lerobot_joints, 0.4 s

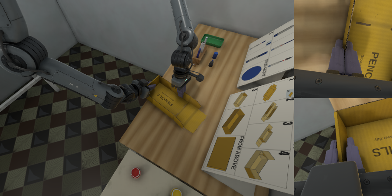R joints -3 22 -35 68 -42 5 -10, 292 -37 830, 17 82 -54, 97 -24 -5, 17. L joints 32 5 -70 53 -31 -45 -98, 457 -10 828, 23 -9 -97, -23 -97 4, 5. Torso joints 660. Base. Camera 530 -448 1445, -30 45 -84, 86 50 -4
{"right_j1.pos": -2.8, "right_j2.pos": 21.6, "right_j3.pos": -35.3, "right_j4.pos": 67.9, "right_j5.pos": -42.4, "right_j6.pos": 5.3, "right_j7.pos": -9.7, "right_grip.pos": 18, "left_j1.pos": 32.3, "left_j2.pos": 5.3, "left_j3.pos": -70.4, "left_j4.pos": 53.5, "left_j5.pos": -31.4, "left_j6.pos": -45.2, "left_j7.pos": -97.8, "left_grip.pos": 6, "t1.pos": 659.5, "forward.pos": 0.0, "left.pos": 0.0, "turn_left.pos": 0.0}

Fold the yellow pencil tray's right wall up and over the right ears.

{"right_j1.pos": -2.5, "right_j2.pos": 21.7, "right_j3.pos": -35.4, "right_j4.pos": 67.7, "right_j5.pos": -43.1, "right_j6.pos": 5.3, "right_j7.pos": -9.3, "right_grip.pos": 18, "left_j1.pos": 32.4, "left_j2.pos": 5.2, "left_j3.pos": -70.2, "left_j4.pos": 53.2, "left_j5.pos": -31.8, "left_j6.pos": -45.2, "left_j7.pos": -97.8, "left_grip.pos": 0, "t1.pos": 659.5, "forward.pos": 0.2, "left.pos": 0.1, "turn_left.pos": 0.0}
